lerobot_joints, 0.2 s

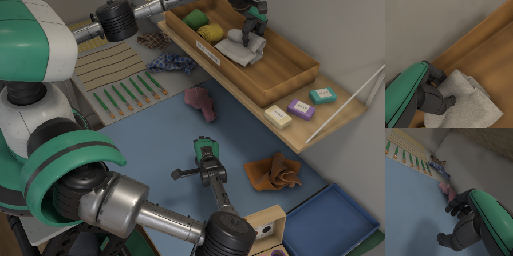R joints 75 54 -113 107 59 2 8, 423 -52 109, 19 36 -91, 43 80 41, 44, tips 15 17 124, 21 76 126, 4 77 126, -13 77 122, -27 79 110. L joints 99 -1 -68 30 60 -83 29, 666 36 415, -17 1 -99, -99 0 17, 7, tips 14 -37 124, 21 -59 125, 4 -60 125, -12 -53 122, -27 -54 109. Torso joints 350. Base. Camera -26 -653 1092, 38 55 -75, 83 -56 1
{"right_j1.pos": 74.7, "right_j2.pos": 54.3, "right_j3.pos": -113.2, "right_j4.pos": 107.2, "right_j5.pos": 58.6, "right_j6.pos": 2.5, "right_j7.pos": 8.0, "right_grip.pos": 46, "right_thumb_x.pos": 14.7, "right_thumb_y.pos": 17.4, "right_thumb_z.pos": 124.4, "right_index_x.pos": 21.1, "right_index_y.pos": 76.4, "right_index_z.pos": 125.6, "right_middle_x.pos": 4.3, "right_middle_y.pos": 76.7, "right_middle_z.pos": 125.7, "right_ring_x.pos": -13.0, "right_ring_y.pos": 77.0, "right_ring_z.pos": 122.0, "right_little_x.pos": -27.3, "right_little_y.pos": 79.0, "right_little_z.pos": 109.7, "left_j1.pos": 98.7, "left_j2.pos": -1.4, "left_j3.pos": -68.0, "left_j4.pos": 30.2, "left_j5.pos": 60.3, "left_j6.pos": -83.0, "left_j7.pos": 29.0, "left_grip.pos": 7, "left_thumb_x.pos": 13.6, "left_thumb_y.pos": -37.0, "left_thumb_z.pos": 123.8, "left_index_x.pos": 21.2, "left_index_y.pos": -58.7, "left_index_z.pos": 125.4, "left_middle_x.pos": 3.9, "left_middle_y.pos": -59.7, "left_middle_z.pos": 125.5, "left_ring_x.pos": -12.1, "left_ring_y.pos": -53.2, "left_ring_z.pos": 121.8, "left_little_x.pos": -27.3, "left_little_y.pos": -54.4, "left_little_z.pos": 109.5, "t1.pos": 350.1, "forward.pos": 0.0, "left.pos": 0.0, "turn_left.pos": 0.0}

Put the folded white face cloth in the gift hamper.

{"right_j1.pos": 74.8, "right_j2.pos": 54.2, "right_j3.pos": -113.3, "right_j4.pos": 107.1, "right_j5.pos": 58.6, "right_j6.pos": 2.5, "right_j7.pos": 8.0, "right_grip.pos": 46, "right_thumb_x.pos": 14.9, "right_thumb_y.pos": 17.6, "right_thumb_z.pos": 124.4, "right_index_x.pos": 21.1, "right_index_y.pos": 76.4, "right_index_z.pos": 125.6, "right_middle_x.pos": 4.4, "right_middle_y.pos": 76.7, "right_middle_z.pos": 125.7, "right_ring_x.pos": -13.0, "right_ring_y.pos": 77.1, "right_ring_z.pos": 122.0, "right_little_x.pos": -27.3, "right_little_y.pos": 79.1, "right_little_z.pos": 109.6, "left_j1.pos": 98.9, "left_j2.pos": -3.0, "left_j3.pos": -68.0, "left_j4.pos": 26.9, "left_j5.pos": 60.1, "left_j6.pos": -81.6, "left_j7.pos": 27.7, "left_grip.pos": 0, "left_thumb_x.pos": 16.6, "left_thumb_y.pos": -55.9, "left_thumb_z.pos": 116.8, "left_index_x.pos": 20.3, "left_index_y.pos": -46.9, "left_index_z.pos": 121.2, "left_middle_x.pos": 4.6, "left_middle_y.pos": -54.0, "left_middle_z.pos": 122.4, "left_ring_x.pos": -12.1, "left_ring_y.pos": -53.3, "left_ring_z.pos": 121.6, "left_little_x.pos": -27.3, "left_little_y.pos": -54.4, "left_little_z.pos": 109.5, "t1.pos": 350.1, "forward.pos": 0.0, "left.pos": 0.0, "turn_left.pos": 0.0}
